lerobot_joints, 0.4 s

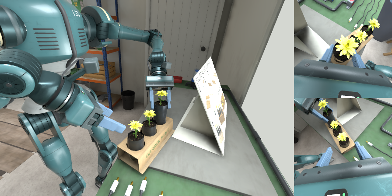R joints 30 41 -28 124 -110 77 -14, 428 -99 197, 29 64 -71, 91 -40 0, 72. L joints 74 59 -93 118 -113 35 10, 464 118 141, 40 -57 -72, -82 -57 -1, 53. Torso joints 467. Base. Camera 650 -305 415, -45 76 -46, 85 52 3
{"right_j1.pos": 30.0, "right_j2.pos": 40.9, "right_j3.pos": -28.4, "right_j4.pos": 123.5, "right_j5.pos": -109.8, "right_j6.pos": 76.8, "right_j7.pos": -14.4, "right_grip.pos": 65, "left_j1.pos": 74.3, "left_j2.pos": 58.7, "left_j3.pos": -93.5, "left_j4.pos": 118.0, "left_j5.pos": -113.0, "left_j6.pos": 35.3, "left_j7.pos": 9.8, "left_grip.pos": 49, "t1.pos": 466.7, "forward.pos": 0.0, "left.pos": 0.0, "turn_left.pos": 0.0}

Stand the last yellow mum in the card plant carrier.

{"right_j1.pos": 30.0, "right_j2.pos": 40.9, "right_j3.pos": -28.4, "right_j4.pos": 123.6, "right_j5.pos": -109.8, "right_j6.pos": 76.8, "right_j7.pos": -14.4, "right_grip.pos": 65, "left_j1.pos": 68.6, "left_j2.pos": 56.9, "left_j3.pos": -94.5, "left_j4.pos": 114.4, "left_j5.pos": -118.6, "left_j6.pos": 31.1, "left_j7.pos": 10.3, "left_grip.pos": 46, "t1.pos": 466.8, "forward.pos": 0.0, "left.pos": 0.0, "turn_left.pos": 0.0}
